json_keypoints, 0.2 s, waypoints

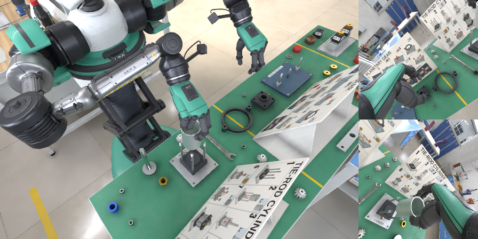R 490 -1 235, -1 -22 -98, 100 -1 -1, 50, tips 15 14 124, 24 80 125, 7 79 125, -10 43 56, -22 41 51. L 422 319 219, 1 0 -100, -100 9 -1, 40, tips 15 -20 124, 24 -74 125, 6 -74 125, -10 -40 66, -21 -39 60. Base. Camera 756 -223 733, -50 34 -80, 65 76 -8
{"right": {"points": [491.5, 24.9, 352.5, 454.8, -1.0, 235.8, 525.0, -1.7, 235.0], "thumb": [15.4, 14.2, 124.3], "index": [23.9, 79.7, 125.2], "middle": [6.6, 79.1, 125.4], "ring": [-9.9, 43.1, 55.7], "little": [-21.7, 41.4, 51.0]}, "left": {"points": [420.7, 318.7, 338.9, 392.0, 321.4, 218.6, 451.5, 316.0, 219.1], "thumb": [15.1, -19.5, 124.4], "index": [23.6, -74.1, 125.4], "middle": [5.9, -74.4, 125.3], "ring": [-10.2, -40.2, 66.2], "little": [-21.0, -39.5, 59.8]}, "base": [0.0, 0.0, 0.000]}

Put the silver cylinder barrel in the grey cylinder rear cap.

{"right": {"points": [491.4, 28.7, 320.1, 462.2, 2.7, 203.3, 517.4, 2.2, 202.7], "thumb": [16.2, 32.0, 121.5], "index": [22.9, 71.4, 124.4], "middle": [6.5, 69.3, 123.4], "ring": [-10.0, 43.4, 55.5], "little": [-21.3, 41.4, 51.0]}, "left": {"points": [421.0, 318.9, 338.7, 392.0, 321.6, 218.4, 451.8, 316.1, 218.9], "thumb": [15.2, -19.3, 124.4], "index": [23.8, -73.8, 125.7], "middle": [5.8, -74.6, 125.3], "ring": [-10.2, -40.2, 66.7], "little": [-21.4, -39.7, 59.9]}, "base": [-0.1, -0.1, 0.000]}
